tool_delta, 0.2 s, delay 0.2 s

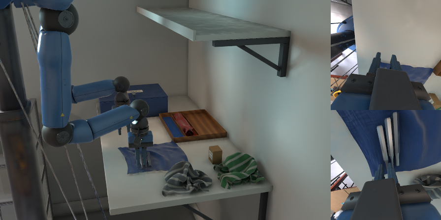R -105 677 1224, 0 100 0, 99 0 15, 14. L -198 648 1458, 0 100 0, 97 0 23, 30. Base. Camera 709, 0 35 94, 100 1 0

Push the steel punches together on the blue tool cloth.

R497501507 L500500500 B500500500
